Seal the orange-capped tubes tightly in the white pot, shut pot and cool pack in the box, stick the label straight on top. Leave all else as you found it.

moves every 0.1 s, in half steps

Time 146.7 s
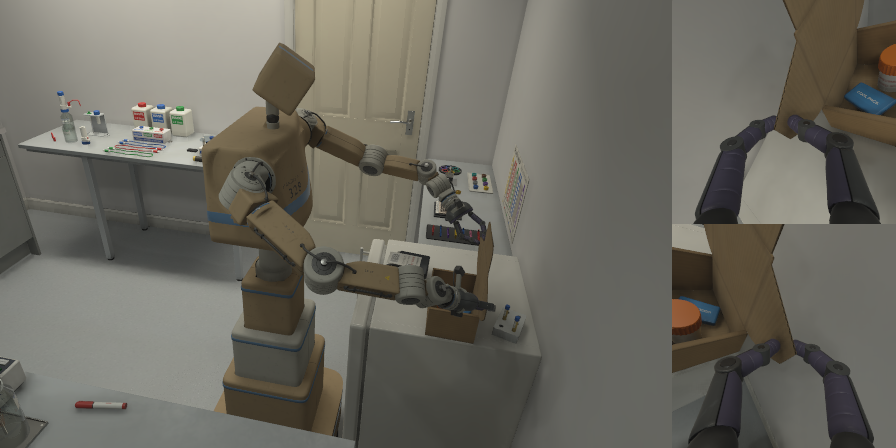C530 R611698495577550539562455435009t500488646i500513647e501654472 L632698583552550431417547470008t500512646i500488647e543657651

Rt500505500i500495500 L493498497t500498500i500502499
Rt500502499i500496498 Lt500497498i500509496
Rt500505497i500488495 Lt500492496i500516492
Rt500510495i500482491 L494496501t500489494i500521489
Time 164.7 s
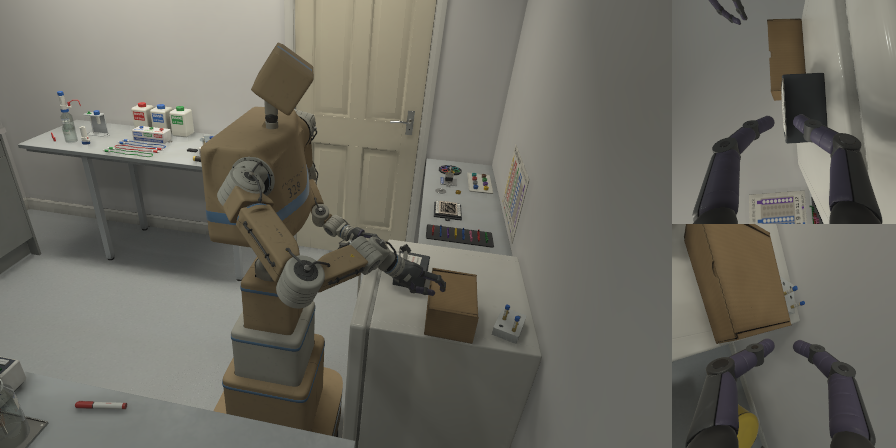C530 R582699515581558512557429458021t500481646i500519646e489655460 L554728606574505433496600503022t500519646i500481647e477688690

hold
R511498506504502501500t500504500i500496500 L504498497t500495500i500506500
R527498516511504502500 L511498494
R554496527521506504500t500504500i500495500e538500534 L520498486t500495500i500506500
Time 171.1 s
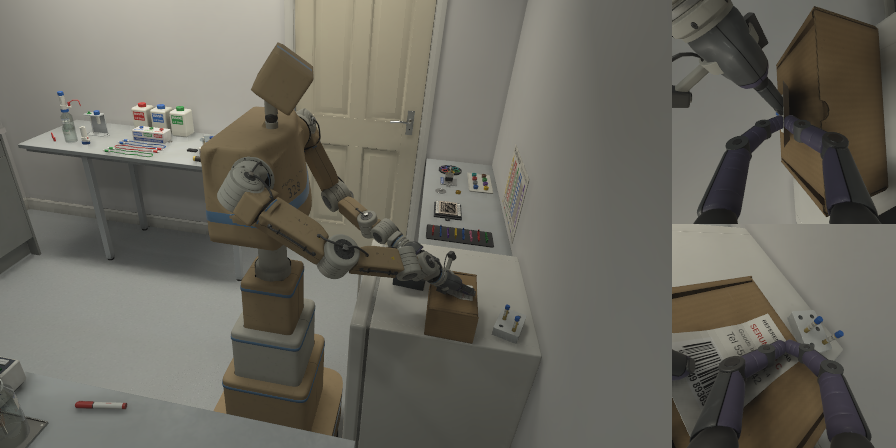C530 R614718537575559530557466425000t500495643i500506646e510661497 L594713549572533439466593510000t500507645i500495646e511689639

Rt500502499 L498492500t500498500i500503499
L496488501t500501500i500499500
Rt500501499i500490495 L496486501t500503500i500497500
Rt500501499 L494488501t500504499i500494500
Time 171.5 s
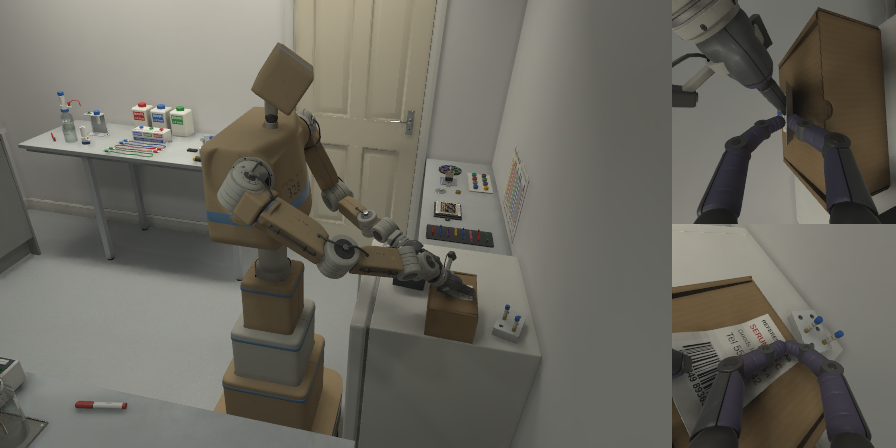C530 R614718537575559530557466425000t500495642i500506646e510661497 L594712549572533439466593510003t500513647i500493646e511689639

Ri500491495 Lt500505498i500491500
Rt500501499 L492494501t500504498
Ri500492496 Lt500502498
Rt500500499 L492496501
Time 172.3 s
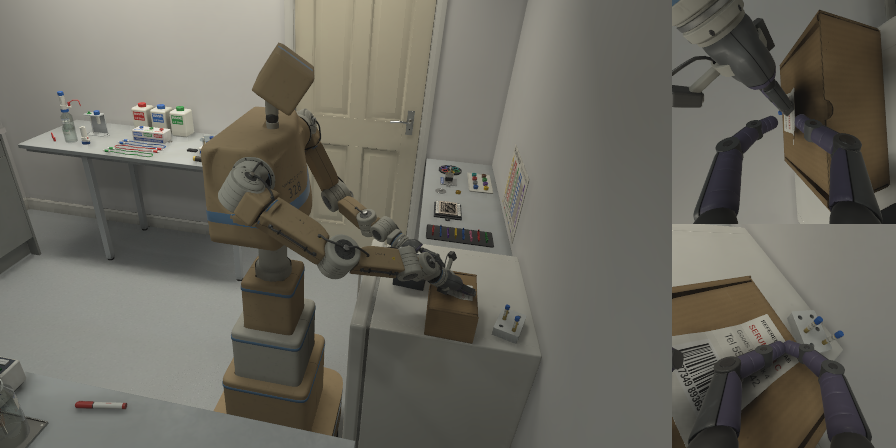C530 R615718537575559530557466425000t500494641i500506645e510661497 L593711549572533439466594510018t500520646i500485646e511690640

Rt500499500 L492498503t500494498
L492498503
L492496503t500494498
L492496503
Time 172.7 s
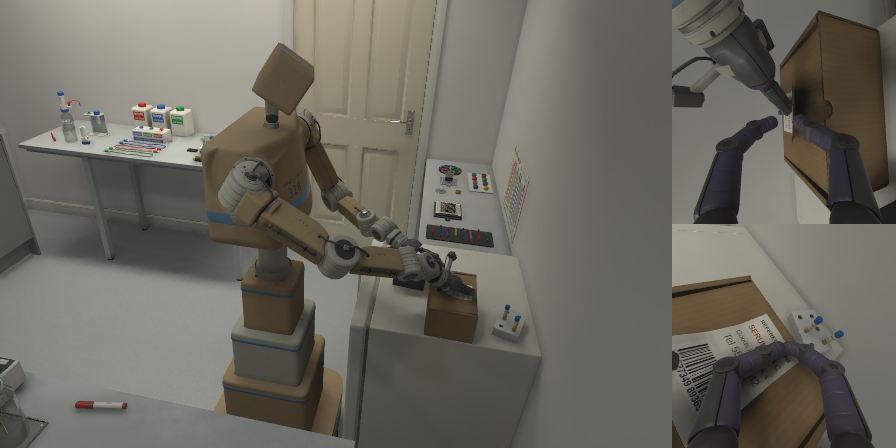C530 R614718537575559530557466425000t500493640i500505644e510661497 L593711550572533439466594510016t500518646i500485646e510690640

hold
L492498503
L492496503t500495498
L492496503
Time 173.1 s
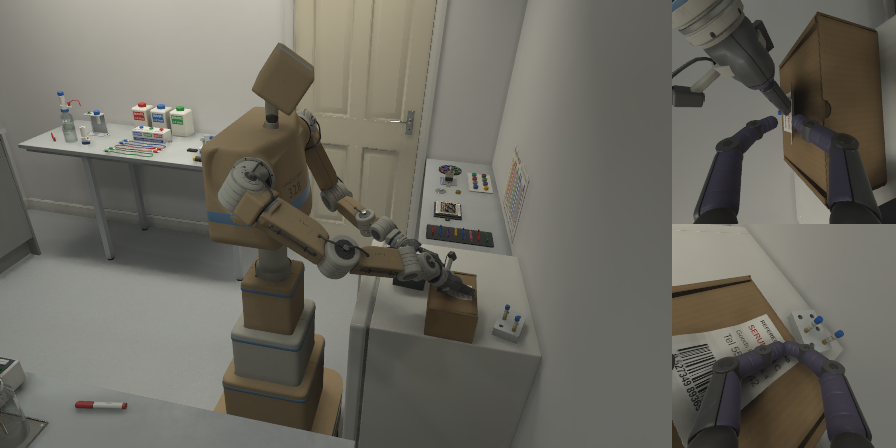C530 R614718537575559530557466425000t500493640i500505644e510661497 L592711550572533439466594510015t500517646i500485646e510690641

L492496503
Lt500495499
L494500503t500501501
L494498503
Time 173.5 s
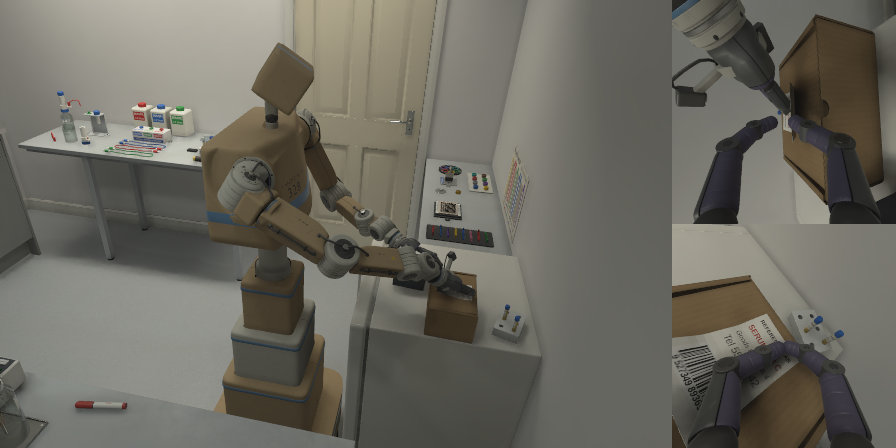C530 R614718537575559530557466425000t500494640i500505644e510661497 L591711550572533439466593510012t500513645i500485646e510690641

L492498503t500502501
L494498503t500502501
L494498501
hold
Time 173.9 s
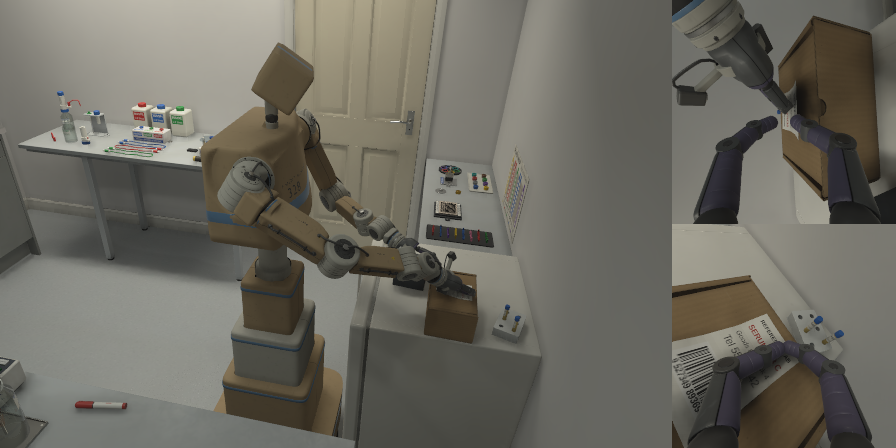C530 R614718537575559530557466425000t500494640i500505644e510661497 L591711551572533439466593510014t500515646i500485646e509691642

hold
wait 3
L500498498
hold
hold
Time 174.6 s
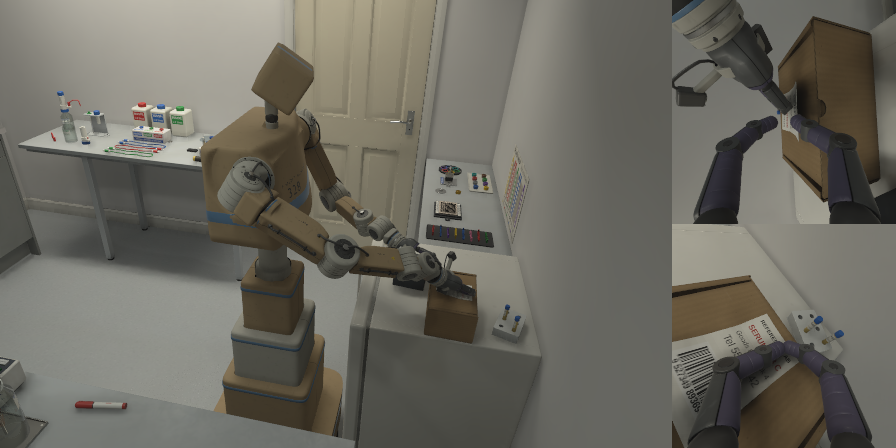C530 R614718537575559530557466425000t500494640i500505644e510661497 L591711551572533439466593510014t500516646i500485646e509691642

hold
L494496501
L490496504
R493506495 L482494511e497504517
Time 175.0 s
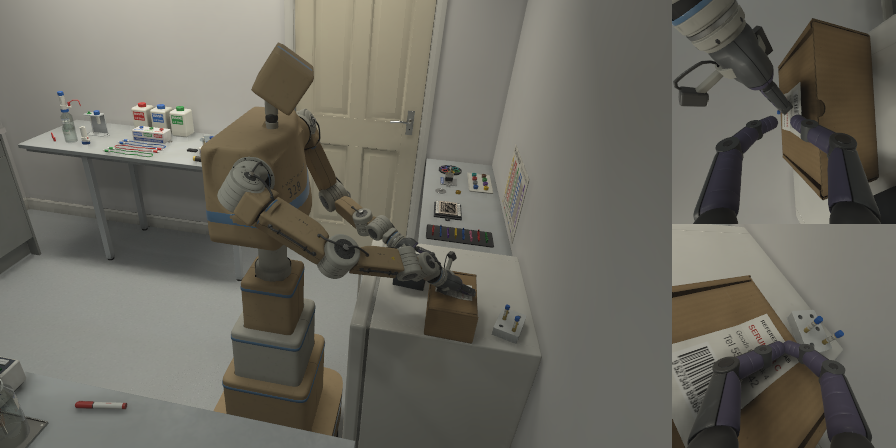C530 R614718537575559530557466425000t500494640i500505644e510661497 L590711551572533439466593510014t500516646i500485646e509691642

R491500495 L471490521e491506530
R485486497 L460482539
R476474500 L453472555
R463476507t500499501i500499500e485502462 L449468566
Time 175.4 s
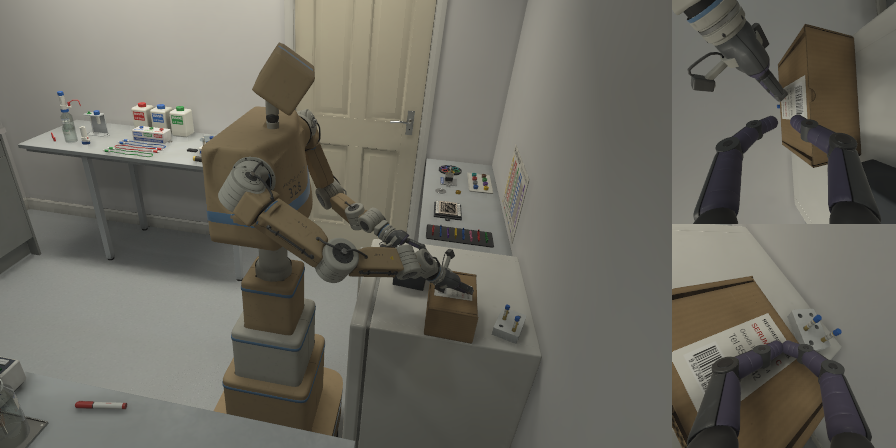C530 R612716536574560529557466425000t500491641i500504644e509662493 L583708558572533439466593510014t500516646i500485646e505693651

R453490512t500497502i500503502 L449468570
R463508509t500488503i500508504 L462474560
R482516503t500490502 L475482541
R494516501i500503502 L487490520
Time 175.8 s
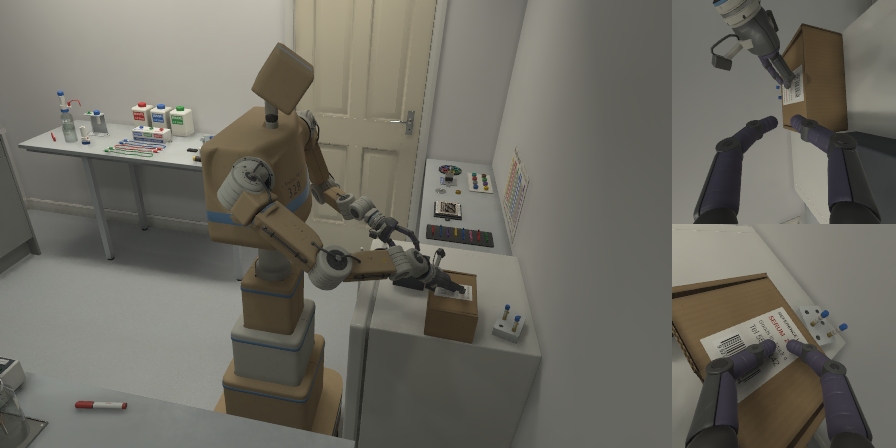C530 R606717538575560529557466425012t500483644i500511648e506664488 L575703570572533439466593510014t500516646i500485646e499694663

R496508503t500496501i500498500
R490496502 L498498500
R481484505t500491502i500499499
R464484512t500496501i500495497
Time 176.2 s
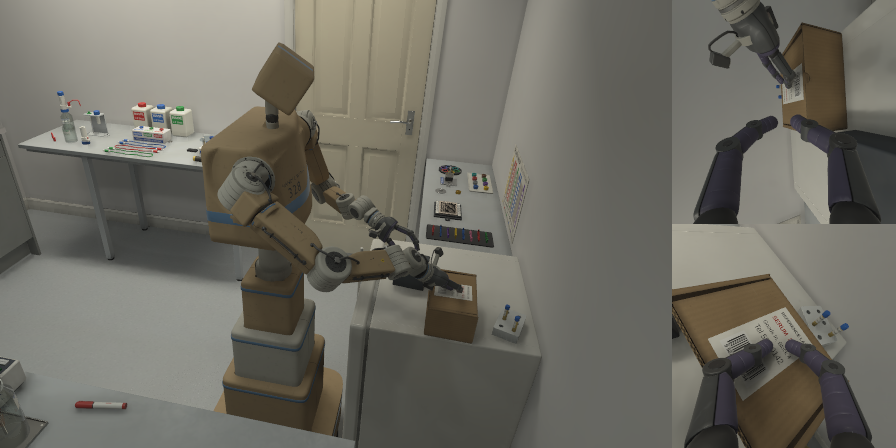C530 R604715539574560529557466425015t500477645i500509647e505665487 L575703571572533439466593510014t500516646i500485646e499694664

R452490517t500504499i500490495
R458504515t500508498i500488494 L496496501
R475514508t500507498i500491496
R490518504t500504499
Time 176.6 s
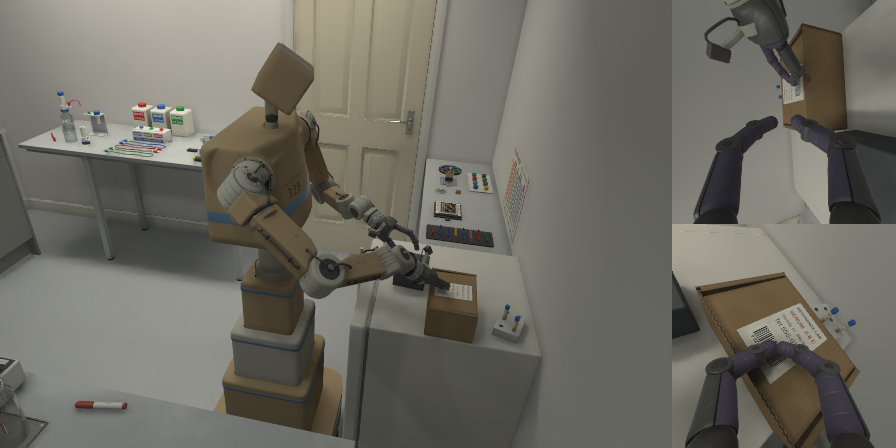C530 R597717541574560529557466425000t500484643i500498642e501668484 L575703571572533439466593510014t500516646i500485646e499694664

R496516501t500502500
Rt500499501i500500501
Rt500500501i500497499
Rt500500501
hold
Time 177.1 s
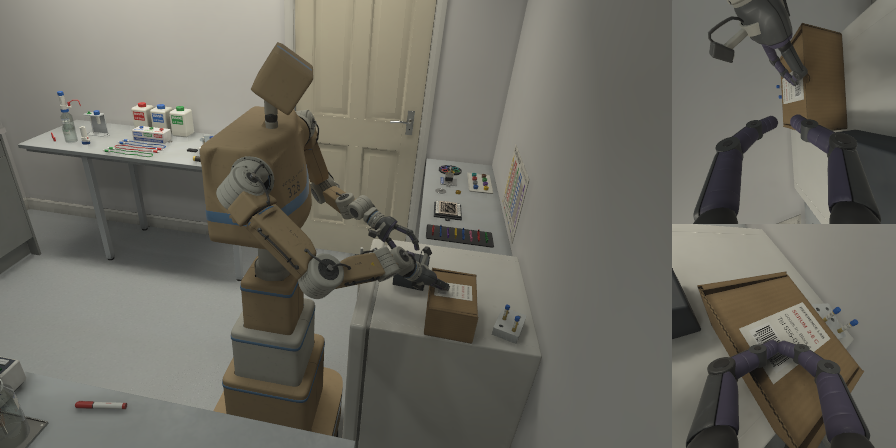C530 R597718542575560530557466425000t500487643i500500643e501668485 L575703571572533439466593510014t500516646i500485646e499694664

Ri500496498 Lt500504500i500496500
R499500496i500499500e506494499 L495492505t500516500i500484500
R497492496t500498502i500508502e505490495 L492484512t500522500i500478500
R490472492t500497503i500515504e501486484 L487474519
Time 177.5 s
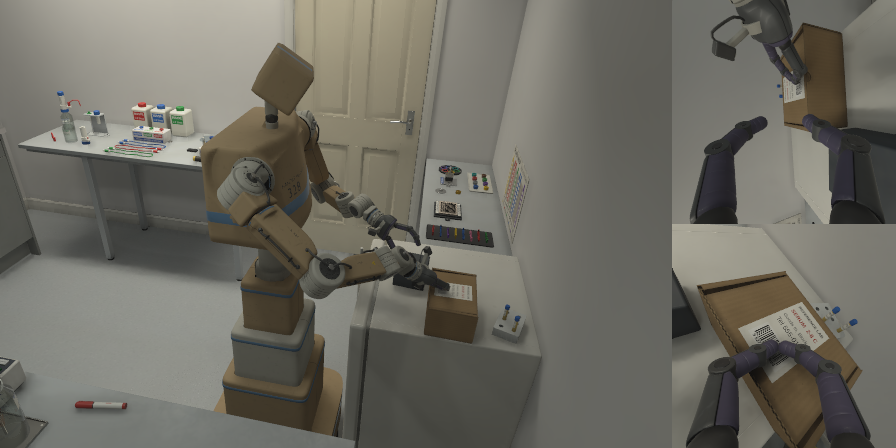C530 R596717541574560529557466425002t500485644i500503644e501667484 L574701572572533439466593510048t500534646i500469647e499694665

R483452485i500515503 L482466524i500489500
R469436475i500510502 L480468524
R459432465 L483472519i500498500
R457436461t500501500 L492484512
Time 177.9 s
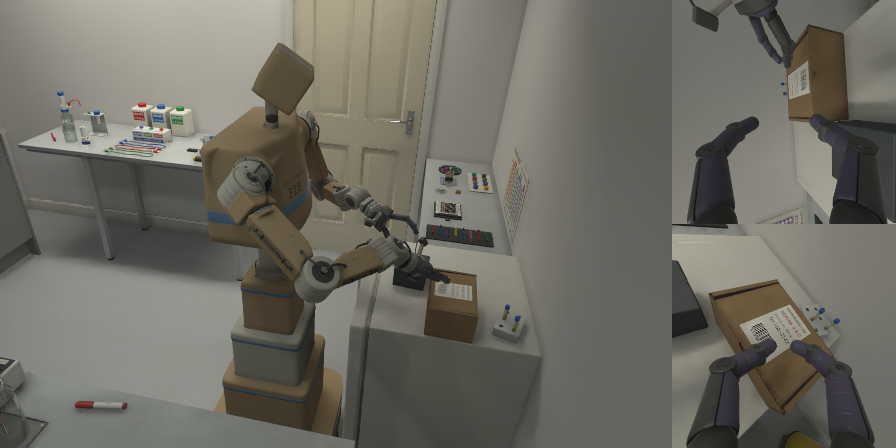C530 R590705536575560529557466425016t500483646i500515647e498664476 L571695576572533439466593510060t500538646i500462647e498694669

R461444462 L497492505
R469458471i500499500
R478470481
R488484492e498488488
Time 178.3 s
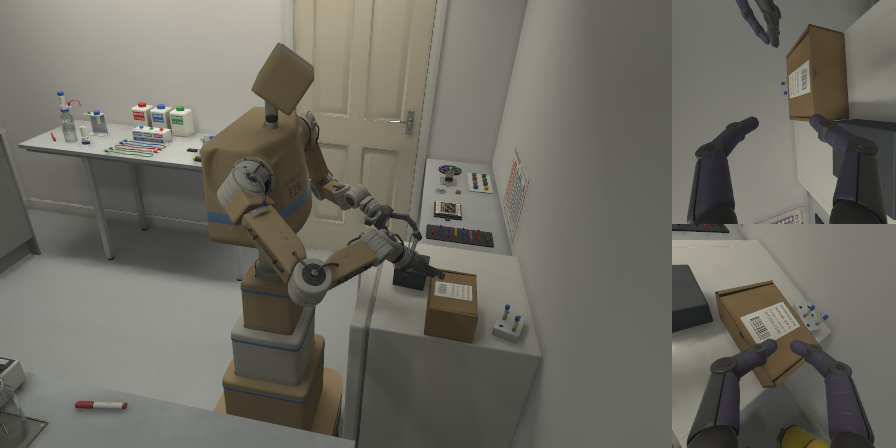C530 R585697530575560529557466425014t500484646i500515647e494661468 L571695577572533439466593510060t500539646i500462647e498693670

Re503490495
hold
hold
hold
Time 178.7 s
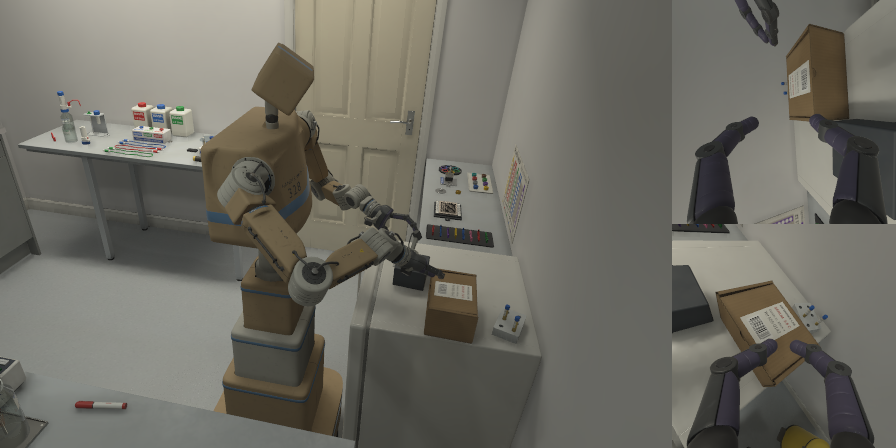C530 R585697530574560529557466425014t500484646i500515647e494660468 L571695577572533439466593510060t500539646i500462647e498694670

hold
hold
hold
hold
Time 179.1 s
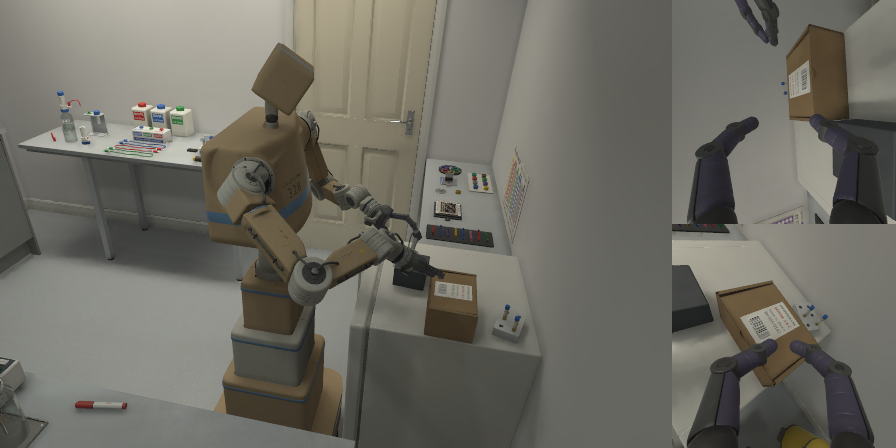C530 R585697530574560529557466425014t500484646i500515647e494660468 L571695577572533439466593510060t500539646i500462647e498694670

hold
hold
hold
hold
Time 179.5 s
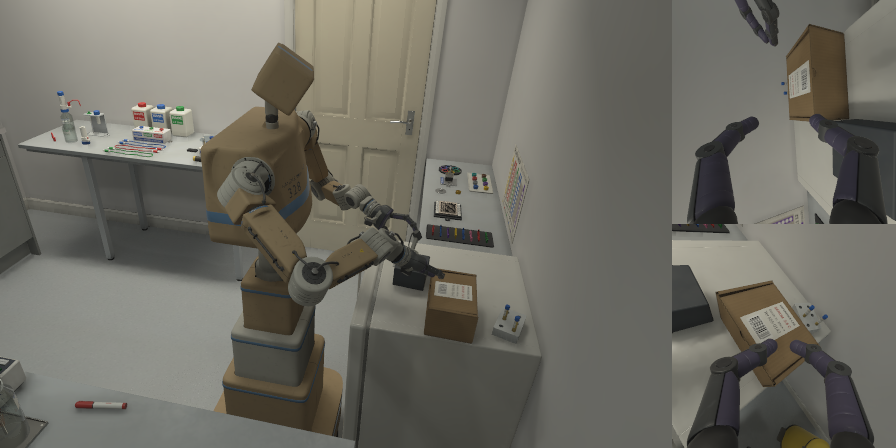C530 R585697530574560529557466425014t500484646i500515647e494660468 L571695577572533439466593510060t500539646i500462647e498694670

done
